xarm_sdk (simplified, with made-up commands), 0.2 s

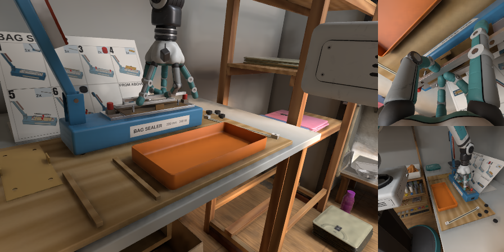R 579 135 120, 0 1 -100, 100 4 0, 13, tips 0 -16 132, 95 -31 143, 7 12 132, -7 12 132, -93 -30 143. Base. Camera 33 494 264, 72 -61 -33, -63 -78 6
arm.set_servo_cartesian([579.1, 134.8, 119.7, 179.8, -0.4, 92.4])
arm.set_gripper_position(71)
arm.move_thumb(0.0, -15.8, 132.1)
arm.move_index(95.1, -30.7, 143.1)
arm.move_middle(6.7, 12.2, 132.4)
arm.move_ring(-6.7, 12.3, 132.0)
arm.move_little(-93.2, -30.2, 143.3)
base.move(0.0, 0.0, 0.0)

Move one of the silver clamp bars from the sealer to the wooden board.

arm.set_servo_cartesian([564.7, 149.1, 144.7, 179.9, -0.3, 91.4])
arm.set_gripper_position(0)
arm.move_thumb(0.0, -0.7, 120.0)
arm.move_index(100.7, -32.7, 139.0)
arm.move_middle(2.7, -1.8, 121.4)
arm.move_ring(-2.7, -1.7, 122.0)
arm.move_little(-89.6, -29.3, 145.2)
base.move(-0.1, 0.1, 0.0)
